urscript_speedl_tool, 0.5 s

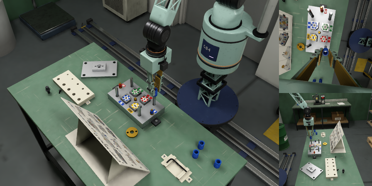R 62 1033 942, 1 100 0, 74 0 68, 27. Base. Camera 1198, -1 75 66, 100 1 0

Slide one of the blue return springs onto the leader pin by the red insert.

speedl(in_tool([0.000, -0.001, 0.076, 0.00, 0.00, 0.00]), a=5)
rq_move(255)
set_base([0.000, 0.000, 0.000])
